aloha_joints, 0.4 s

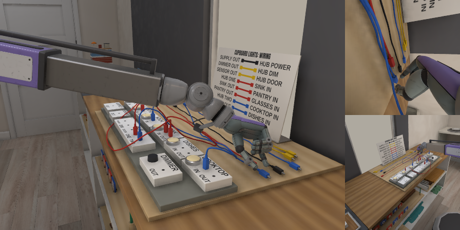R joints 34 79 263 -30 -29 -21, 745 -551 884, -11 -68 -73, 99 -16 0, 6, tips 15 30 122, 15 65 123, 6 36 87, -8 32 79, -18 33 70. Torso joints 686. Base. Camera 224 -963 1212, 51 81 -30, 84 -54 -1
[0.595, 1.374, 0.263, -0.517, -0.503, -0.360, 0.07, 0.015, 0.030, 0.122, 0.015, 0.065, 0.123, 0.006, 0.036, 0.087, -0.008, 0.032, 0.079, -0.018, 0.033, 0.070, 0.686, 0.000, 0.000, 0.000]

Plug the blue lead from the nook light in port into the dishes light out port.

[0.592, 1.371, 0.268, -0.524, -0.502, -0.351, 0.06, 0.016, 0.029, 0.122, 0.015, 0.065, 0.123, 0.006, 0.037, 0.087, -0.009, 0.031, 0.078, -0.018, 0.033, 0.071, 0.686, 0.000, 0.000, 0.000]
